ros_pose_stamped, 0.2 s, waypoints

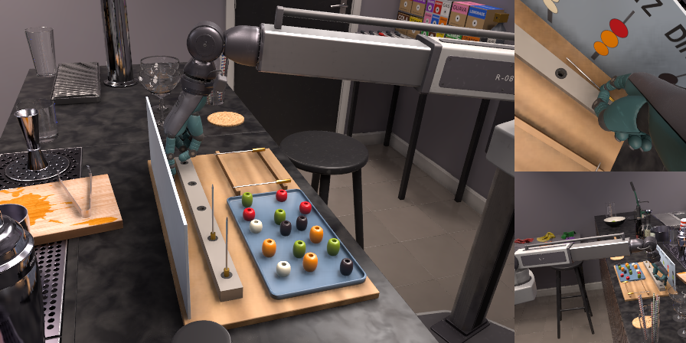R 737 -384 48, -39 11 -92, 88 -25 -40, 0, tips 33 78 94, 29 110 116, 5 29 74, -8 26 68, -19 28 64. Base. Camera 1121 390 471, -50 -73 -47, -84 55 4
pose: {position: {x: 0.7372, y: -0.3844, z: 0.0477}, orientation: {x: -0.781, y: -0.589, z: 0.124, w: 0.164}}
gripper: {position: 0.0000}
thumb: {thumb_x: 0.0326, thumb_y: 0.0780, thumb_z: 0.0943}
index: {index_x: 0.0294, index_y: 0.1099, index_z: 0.1156}
middle: {middle_x: 0.0053, middle_y: 0.0289, middle_z: 0.0743}
ring: {ring_x: -0.0083, ring_y: 0.0261, ring_z: 0.0680}
little: {little_x: -0.0193, little_y: 0.0281, little_z: 0.0640}
base: {forward: 0.0000, left: 0.0000, turn_left: 0.000}

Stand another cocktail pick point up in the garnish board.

pose: {position: {x: 0.7286, y: -0.4116, z: 0.0476}, orientation: {x: -0.782, y: -0.589, z: 0.125, w: 0.164}}
thumb: {thumb_x: 0.0325, thumb_y: 0.0781, thumb_z: 0.0941}
index: {index_x: 0.0290, index_y: 0.1101, index_z: 0.1158}
middle: {middle_x: 0.0052, middle_y: 0.0287, middle_z: 0.0745}
ring: {ring_x: -0.0086, ring_y: 0.0261, ring_z: 0.0681}
little: {little_x: -0.0185, little_y: 0.0282, little_z: 0.0638}
